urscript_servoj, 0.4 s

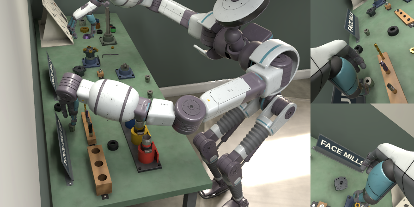R joints 129 90 -71 112 -106 83 -139, 643 -578 1039, 0 0 -100, 94 -35 1, 62, tips 22 17 153, 30 99 155, 6 100 154. L joints 119 7 -68 52 99 -78 -51, 896 -142 889, 0 0 -100, 4 100 0, 44, tips 21 -26 153, 33 -90 155, 9 -91 155. Torso joints 278. Camera 1293 1104 1851, -45 -69 -57, -85 53 4
servoj([2.2585, 1.5654, -1.2347, 1.9507, -1.8581, 1.4443, -2.4300]) # right
rq_move(122) # right
set_thumb([0.022, 0.017, 0.153]) # right
set_index([0.030, 0.099, 0.155]) # right
set_middle([0.006, 0.100, 0.154]) # right
servoj([2.0712, 0.1223, -1.1908, 0.9144, 1.7320, -1.3560, -0.8835]) # left
rq_move(160) # left
set_thumb([0.021, -0.026, 0.153]) # left
set_index([0.033, -0.090, 0.155]) # left
set_middle([0.009, -0.091, 0.155]) # left
set_torso([0.278])

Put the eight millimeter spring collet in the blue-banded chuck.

servoj([2.2585, 1.5645, -1.2348, 1.9502, -1.8584, 1.4451, -2.4298]) # right
rq_move(121) # right
set_thumb([0.022, 0.016, 0.153]) # right
servoj([2.0679, 0.1191, -1.1884, 0.8972, 1.7373, -1.3700, -0.9167]) # left
rq_move(159) # left
set_thumb([0.022, -0.025, 0.153]) # left
